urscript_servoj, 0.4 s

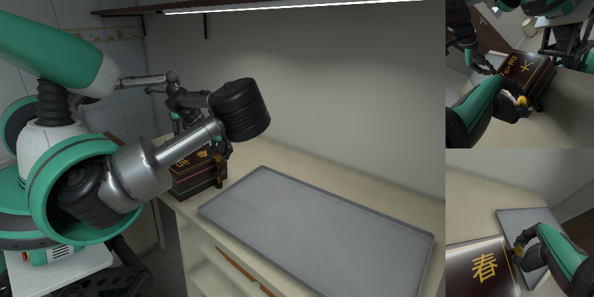R joints 128 27 -106 114 82 -102 131, 469 -78 120, 0 0 -100, 66 -75 0, 18, tips 16 30 124, 24 61 126, 7 66 125, -10 43 56, -22 42 51. L joints 114 52 -98 92 134 -84 -80, 478 161 119, 1 -1 -100, 46 89 -1, 19, tips 16 -30 124, 24 -65 126, 7 -62 126, -10 -43 56, -22 -42 51. Torso joints 187. Base. Camera -15 -643 529, 60 66 -46, 73 -68 -3
servoj([2.2290, 0.4642, -1.8452, 1.9934, 1.4382, -1.7867, 2.2838]) # right
rq_move(206) # right
set_thumb([0.016, 0.030, 0.124]) # right
set_index([0.024, 0.061, 0.126]) # right
set_middle([0.007, 0.066, 0.125]) # right
set_ring([-0.010, 0.043, 0.056]) # right
set_little([-0.022, 0.042, 0.051]) # right
servoj([1.9831, 0.9096, -1.7029, 1.6031, 2.3392, -1.4617, -1.3882]) # left
rq_move(205) # left
set_thumb([0.016, -0.030, 0.124]) # left
set_index([0.024, -0.065, 0.126]) # left
set_middle([0.007, -0.062, 0.126]) # left
set_ring([-0.010, -0.043, 0.056]) # left
set_little([-0.022, -0.042, 0.051]) # left
set_torso([0.187])
set_base([0.000, 0.000, 0.0000])

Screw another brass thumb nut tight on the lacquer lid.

servoj([2.2306, 0.5011, -1.8399, 2.0344, 1.4080, -1.7489, 2.1986]) # right
rq_move(191) # right
set_thumb([0.016, 0.028, 0.124]) # right
set_index([0.024, 0.064, 0.126]) # right
set_middle([0.007, 0.069, 0.126]) # right
set_ring([-0.010, 0.042, 0.056]) # right
set_little([-0.021, 0.042, 0.051]) # right
servoj([1.9890, 0.9445, -1.7033, 1.6444, 2.3202, -1.4064, -1.2954]) # left
rq_move(189) # left
set_thumb([0.015, -0.026, 0.124]) # left
set_index([0.024, -0.068, 0.126]) # left
set_middle([0.007, -0.065, 0.126]) # left
set_little([-0.021, -0.042, 0.050]) # left
